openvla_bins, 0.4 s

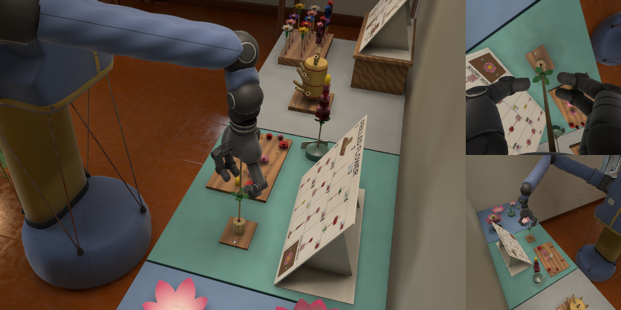R 16 73 1200, -4 75 66, -62 -53 57, 44, tips 0 -34 159, 15 32 160, -15 33 160. Camera 981, 1 -79 -62

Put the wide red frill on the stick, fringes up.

128 120 122 128 128 128 76 128 128 127 128 128 128 128 128 128
